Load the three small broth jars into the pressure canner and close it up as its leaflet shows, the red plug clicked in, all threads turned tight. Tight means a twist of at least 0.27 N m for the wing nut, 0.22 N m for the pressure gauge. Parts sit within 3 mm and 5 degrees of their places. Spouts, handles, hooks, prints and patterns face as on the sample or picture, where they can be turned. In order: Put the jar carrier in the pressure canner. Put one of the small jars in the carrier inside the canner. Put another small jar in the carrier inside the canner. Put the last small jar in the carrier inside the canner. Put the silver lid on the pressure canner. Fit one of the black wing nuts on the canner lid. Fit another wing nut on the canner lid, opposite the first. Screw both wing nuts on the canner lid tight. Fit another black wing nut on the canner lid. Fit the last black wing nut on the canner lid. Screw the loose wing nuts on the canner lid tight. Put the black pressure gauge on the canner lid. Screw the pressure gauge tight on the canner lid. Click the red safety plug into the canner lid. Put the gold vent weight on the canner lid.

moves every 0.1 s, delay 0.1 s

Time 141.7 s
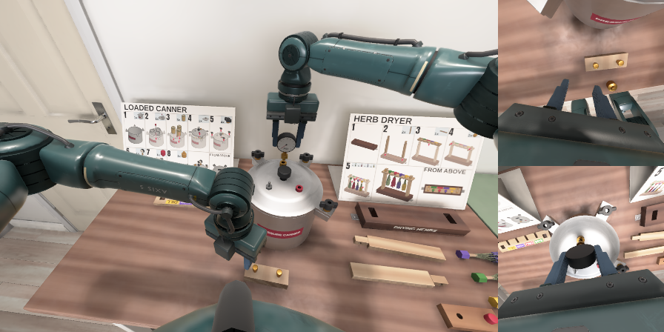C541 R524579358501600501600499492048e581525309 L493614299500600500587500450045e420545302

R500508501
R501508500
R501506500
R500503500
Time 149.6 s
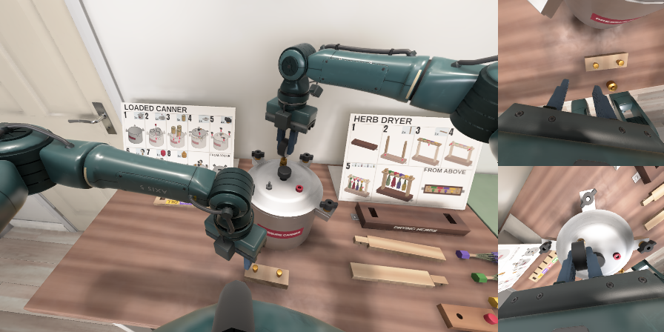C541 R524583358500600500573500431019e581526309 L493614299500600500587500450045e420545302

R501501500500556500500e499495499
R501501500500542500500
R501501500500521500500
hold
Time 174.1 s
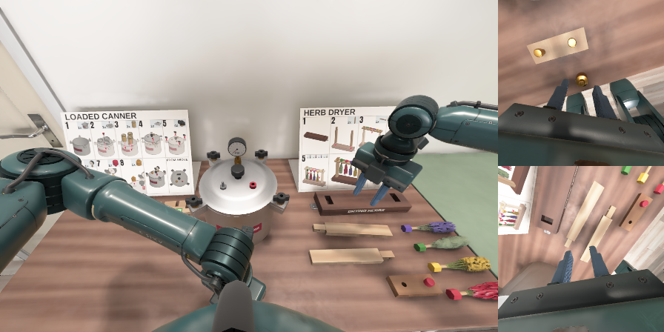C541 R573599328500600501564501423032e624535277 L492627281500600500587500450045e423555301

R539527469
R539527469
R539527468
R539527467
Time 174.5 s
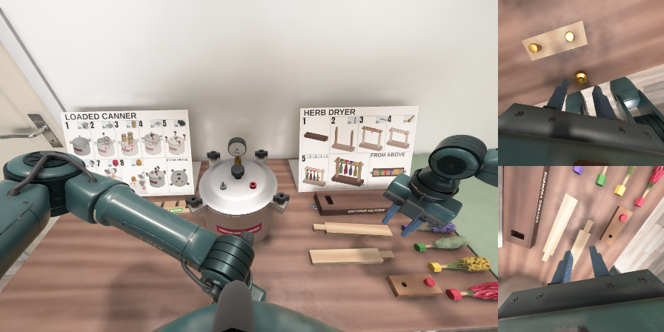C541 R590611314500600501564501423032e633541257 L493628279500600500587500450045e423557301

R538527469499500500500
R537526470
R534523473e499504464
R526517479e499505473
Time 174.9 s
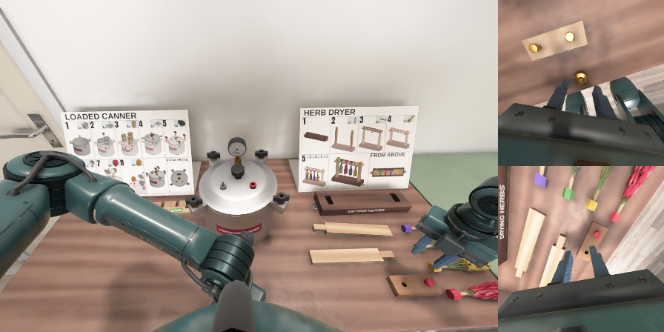C541 R606621302500600500564500423032e636543239 L493628279500600500587500450045e423557301

R516511487
R508506493
hold
hold
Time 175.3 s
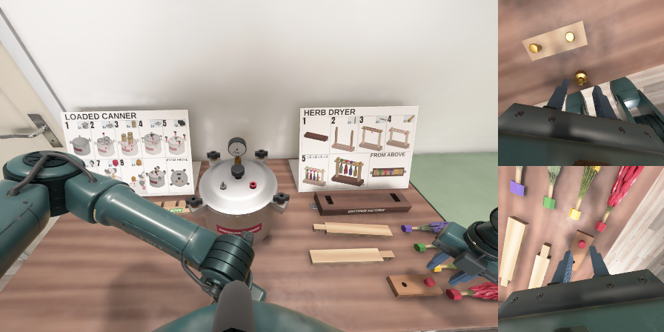C541 R612626297500600500564500423032e636544231 L493628279500600500587500450045e423557301

hold
hold
hold
R498500500
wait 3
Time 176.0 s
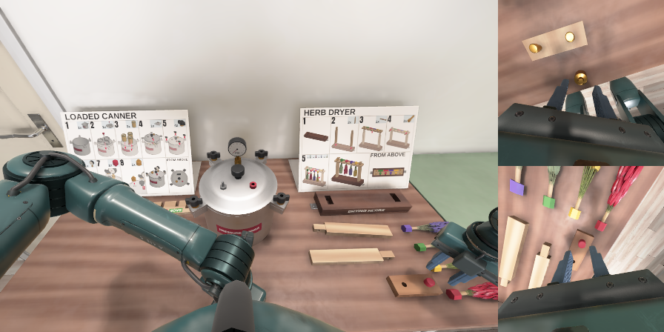C541 R611626297500600500564500423032e636544231 L493628279500600500587500450045e423557301

R500504500 L500504501
R501509500 L500509501
R501515500 L500516502500501500500
R501519500 L501520502
R500520500 L501521501
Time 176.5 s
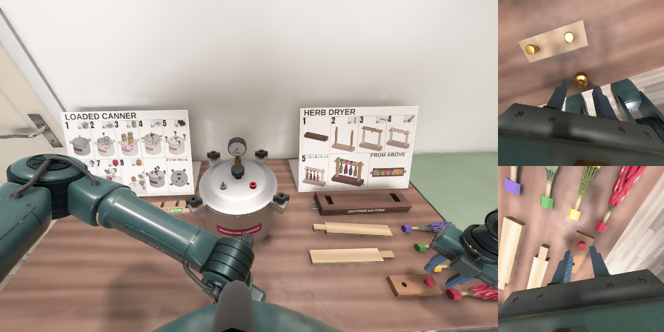C541 R612629297500600500564500423032e636544232 L493632280500600500586500450045e424559301

R500518499500500499468 L500519500500500500460
R500513500 L500514500500500500460
R500509499 L500509500501500500460
L500504500
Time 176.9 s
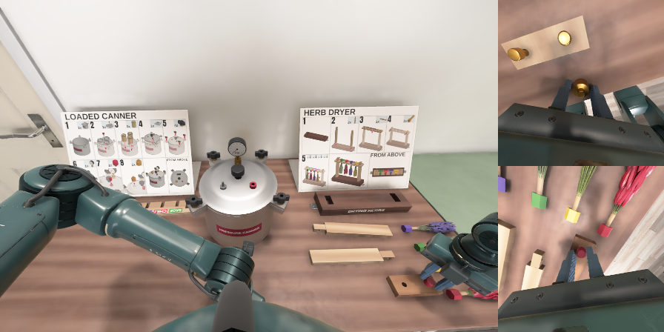C541 R612637296500600500564499423018e636544237 L493640280500600500586500449032e425563300

R500504500
hold
hold
hold
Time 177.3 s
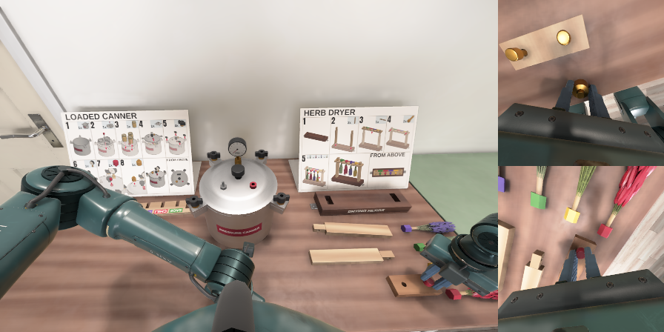C541 R612637297501600500564500423015e636544237 L493640280500600501586500449029e425563300

hold
R499496501
R498486501500499501500
R493469504500498501500
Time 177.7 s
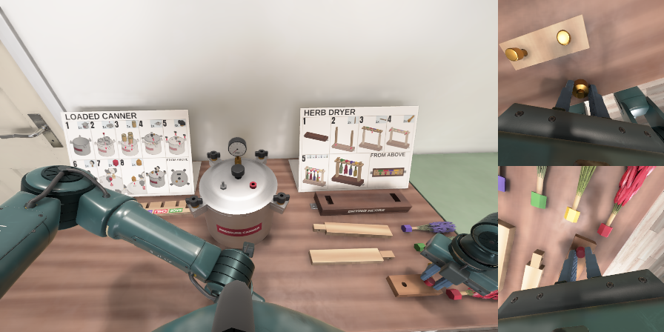C541 R611635297500600500564500423016e636544236 L493640280500600501586500449029e425563300

R487456505500497500500
R479450508500496500500
R472451511499495500500
R463455514499493500500
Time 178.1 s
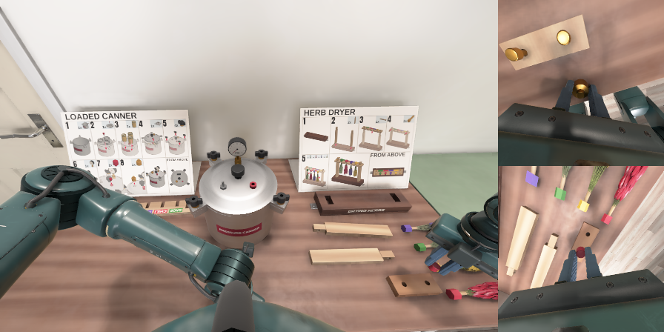C541 R605617299500600501568500426016e636543233 L493640280500600501586500449029e425563300

R457461517500491500500
R453465519500490500500
R452467519500490500500
R451469519500491500500e489485552 Le500501500
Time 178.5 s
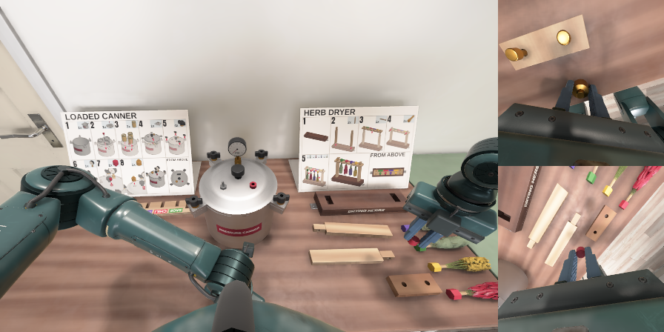C541 R587601306500600500577500436016e635542246 L493640280500600501586500449029e425563300

R450471519500490500500
R449473521500490500500
R448477520500490501500
R447480521500489501500
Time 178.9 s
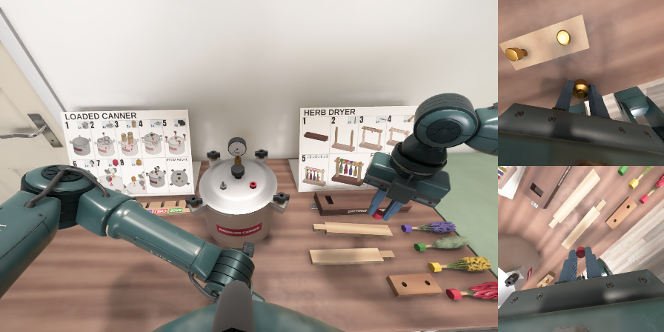C541 R566589314501600500585499447016e629535268 L493640280500600501586500449029e425563300

R446483521500489500500
R445487521500489500500e458483547
R443490522500489501500e455485543
R443493523501488501500e452490539
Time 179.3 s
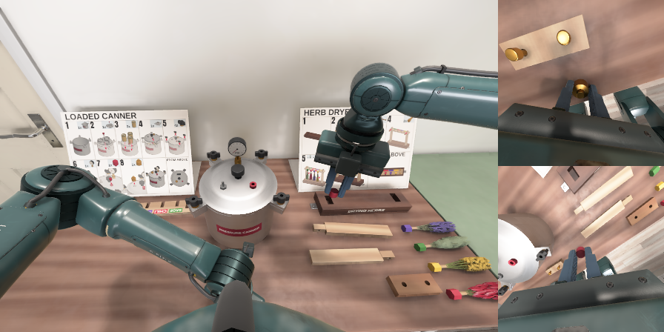C541 R543583322501600500592499462016e613528289 L493640280500600501586500449029e425563300

R444496522501488500500e451493534
R443498522501489500500
R444500522500489500500
R450506520500490501500
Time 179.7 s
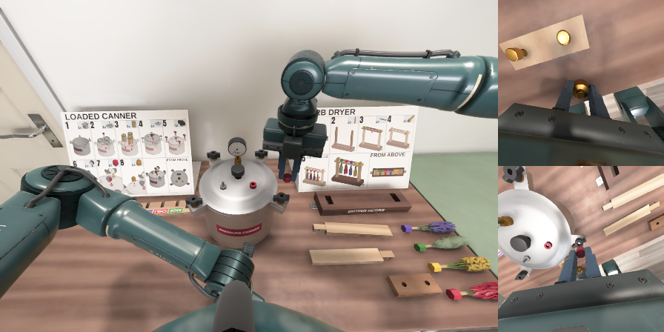C541 R519581331501600500597499477016e592524304 L493640280500600501586500449029e425563300

R458512517501491501500
R472514512501494501500
R485513507501497500500
R495509503
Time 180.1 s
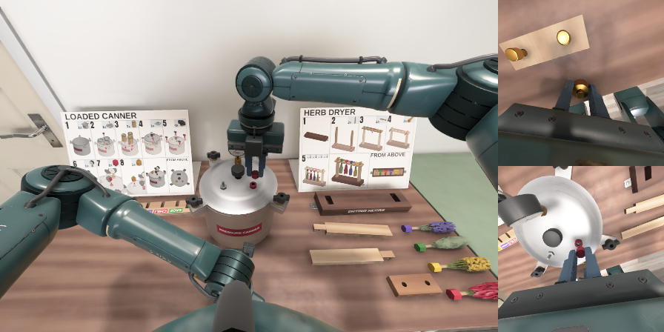C541 R503585337500600500599500488016e574527311 L493640280500600501586500449029e425563300

R499504501
hold
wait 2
R500502500
R500504500
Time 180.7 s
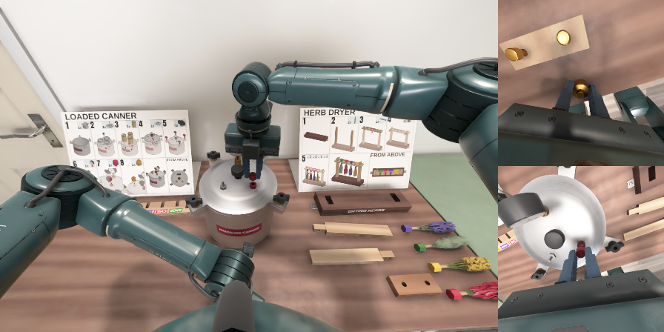C541 R502587337501600501599500489016e573528311 L493640280500600501586500449029e425563300

R501506500
R501507500
R500508501e500501500
R500508501e500500500
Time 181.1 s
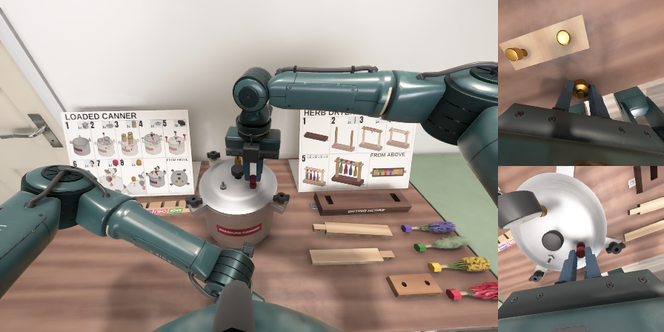C541 R502589337501600501599500489016e573529312 L493640280500600501586500449029e425563300

R500506500
R500504500
hold
hold
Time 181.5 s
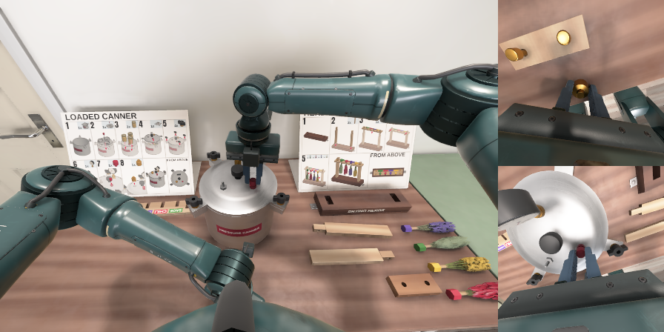C541 R502592337501600501599499488016e573530312 L493640280500600501586500449029e425563300

hold
R500501500
R500503500
R500505500
R500507500
R500510500
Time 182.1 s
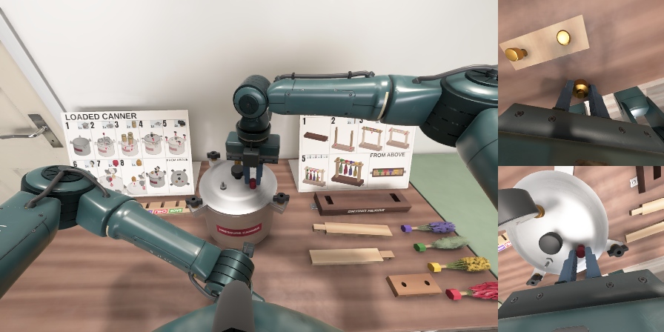C541 R502592337501600501599500489016e573530312 L493640280500600501586500449029e425563300

R500513500
R500514500
hold
R500515500
